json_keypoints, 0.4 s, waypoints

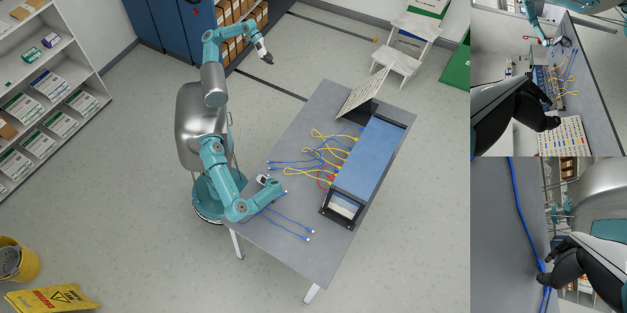R 334 -208 820, 33 54 -78, -86 51 -1, 14, tips 15 26 124, 15 68 125, 6 43 74. L 412 348 1192, 64 1 -76, -1 100 0, 15, tips 15 -26 124, 15 -68 125, 6 -44 74. Base. Camera 260 -1094 2526, -5 52 -85, 100 -4 -9
{"right": {"points": [294.1, -272.9, 913.3, 348.3, -217.0, 820.4, 318.9, -199.3, 820.2], "thumb": [15.1, 26.2, 123.9], "index": [15.3, 67.9, 125.2], "middle": [6.2, 43.1, 73.7]}, "left": {"points": [335.1, 347.3, 1283.6, 412.3, 365.6, 1192.0, 412.6, 330.6, 1191.8], "thumb": [15.0, -25.8, 124.4], "index": [15.1, -67.9, 125.4], "middle": [6.4, -43.8, 73.9]}, "base": [0.0, 0.0, 0.000]}

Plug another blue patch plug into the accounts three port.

{"right": {"points": [294.0, -272.7, 906.3, 345.8, -215.5, 813.4, 321.4, -200.8, 813.1], "thumb": [15.6, 33.7, 122.4], "index": [16.3, 60.2, 123.6], "middle": [6.2, 43.2, 72.9]}, "left": {"points": [335.0, 347.2, 1283.7, 412.3, 365.6, 1192.0, 412.5, 330.4, 1191.9], "thumb": [15.0, -25.9, 124.4], "index": [15.0, -67.6, 125.4], "middle": [6.3, -43.8, 73.8]}, "base": [0.3, 0.1, 0.000]}
